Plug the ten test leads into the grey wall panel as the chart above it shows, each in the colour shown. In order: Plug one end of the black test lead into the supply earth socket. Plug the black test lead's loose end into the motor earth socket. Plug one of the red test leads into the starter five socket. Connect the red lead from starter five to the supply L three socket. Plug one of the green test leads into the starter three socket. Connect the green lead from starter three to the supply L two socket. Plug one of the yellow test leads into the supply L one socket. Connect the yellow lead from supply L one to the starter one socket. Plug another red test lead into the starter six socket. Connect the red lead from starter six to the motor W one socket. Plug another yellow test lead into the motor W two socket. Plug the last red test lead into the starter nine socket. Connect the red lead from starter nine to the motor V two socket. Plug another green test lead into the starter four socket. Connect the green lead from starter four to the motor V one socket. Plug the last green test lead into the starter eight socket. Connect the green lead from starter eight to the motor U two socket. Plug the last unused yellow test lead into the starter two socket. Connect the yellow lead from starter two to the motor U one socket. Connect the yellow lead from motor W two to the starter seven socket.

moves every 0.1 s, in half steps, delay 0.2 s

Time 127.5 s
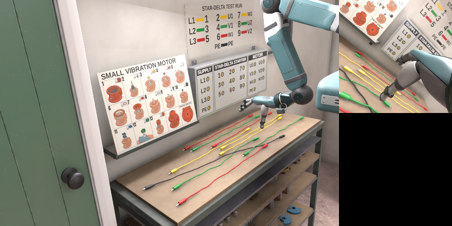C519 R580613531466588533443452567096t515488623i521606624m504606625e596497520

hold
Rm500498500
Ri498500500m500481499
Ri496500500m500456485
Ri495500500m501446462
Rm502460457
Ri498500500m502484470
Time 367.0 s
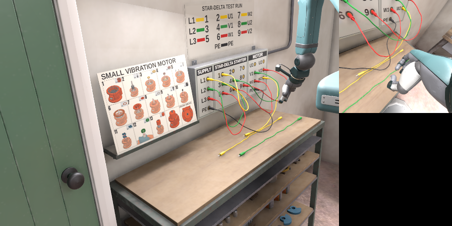C519 R617612550458590491535525590009t518529606i517565608m506543574e634470521

R429548420512454495500
R427548428512454495500
R422546435511452497500
R419544440511452497500
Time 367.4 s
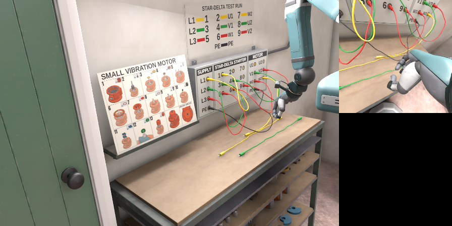C519 R602623532467593486501515599009t518529606i517565608m506543574e618483525

R418544442511452497500
R418546444511454497500
R414546443513454499500
R415546446513454499500
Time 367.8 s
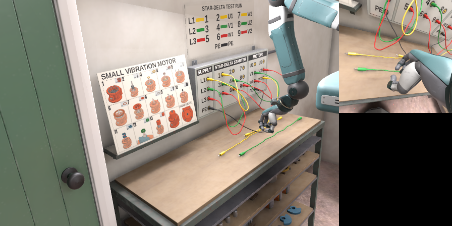C519 R588631522474595484471508595009t518529606i517565608m506543574e599495521

R426542459511464499500
R440534477508474500500
R459524497
R475516510
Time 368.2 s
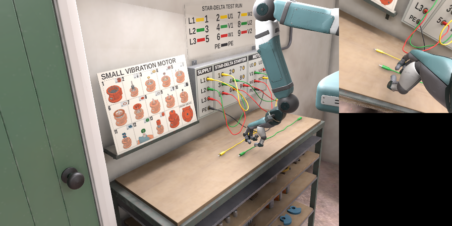C519 R574640514479597486446501584009t518529606i517565608m506543574e586505513

R487506509
hold
hold
R500500500
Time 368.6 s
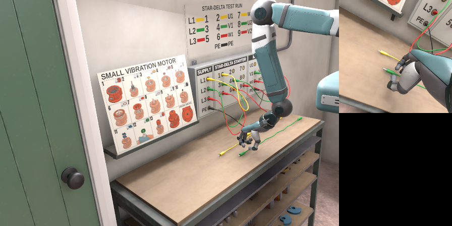C519 R570642515479597485445501584009t518529606i517565608m506543574e585506512

R497504503
R488520513
R479538523502502501500
R484540520
R491532510
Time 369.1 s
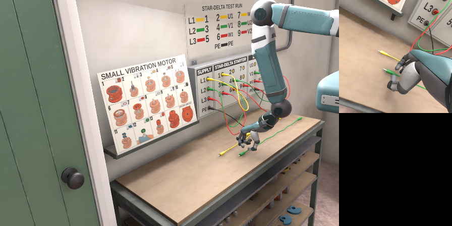C519 R568645517479597486445500584009t518529606i517565608m506543574e584510513

R497520503
R500512500
R502506501
R502504501500500500500
